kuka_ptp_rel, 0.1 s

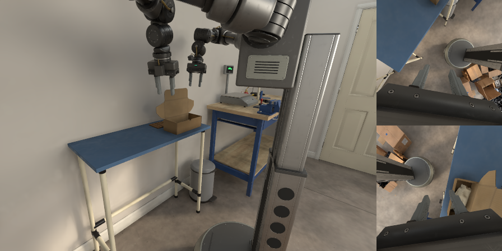R joints 111 52 -106 137 -67 10 86, 385 -246 334, 0 24 -97, 100 0 0, 48. L joints 104 32 -97 130 -68 6 100, 406 130 333, 1 -24 -97, -100 0 -1, 48. Torso joints 923. Base. Camera 98 806 431, 28 -91 -31, -95 -30 3

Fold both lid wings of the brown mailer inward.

R: PTP_REL {A1 0.18, A2 0.39, A3 0.05, A4 0.72, A5 -0.04, A6 -0.14, A7 0.32}
L: PTP_REL {A1 0.12, A2 -0.21, A3 0.11, A4 0.69, A5 -0.01, A6 -0.27, A7 0.86}
SET_base({forward 0.6, left 0.0, turn_left -1.78})
